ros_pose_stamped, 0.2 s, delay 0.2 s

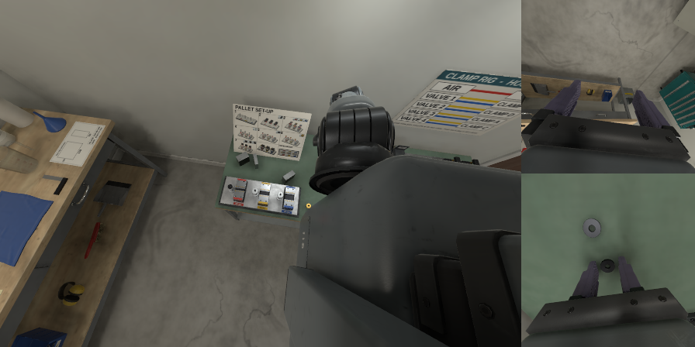R -187 -544 14, 0 0 -100, -1 100 0, 38. L 337 423 304, 36 22 -91, -14 97 18, 94. Base. Head -80 69. Camera 170 -55 996, 6 -36 -93, -98 -17 0
right_pose: {position: {x: -0.1873, y: -0.5438, z: 0.0145}, orientation: {x: -0.006, y: 1.000, z: 0.000, w: 0.001}}
right_gripper: {position: 0.0375}
left_pose: {position: {x: 0.3367, y: 0.4226, z: 0.3044}, orientation: {x: -0.050, y: 0.975, z: 0.102, w: 0.189}}
left_gripper: {position: 0.0940}
base: {forward: 0.0000, left: 0.0000, turn_left: 0.000}
head: {pan: -1.397, tilt: 1.200}

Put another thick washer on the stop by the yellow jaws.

right_pose: {position: {x: -0.1873, y: -0.5440, z: 0.0144}, orientation: {x: -0.007, y: 1.000, z: 0.000, w: 0.000}}
right_gripper: {position: 0.0028}
base: {forward: 0.0001, left: -0.0001, turn_left: 0.000}
